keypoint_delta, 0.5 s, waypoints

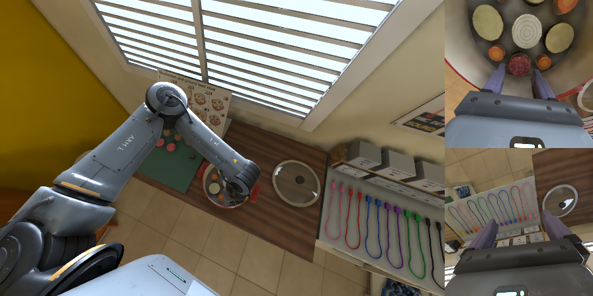R 552 361 -75, 0 100 0, -88 0 48, 94. L 52 706 100, 0 100 0, 94 0 34, 55. Base. Head 29 64. Camera 1556, 0 90 44, 100 0 0

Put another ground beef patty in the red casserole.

R500500500 L452433538508499504493500499 B500500500
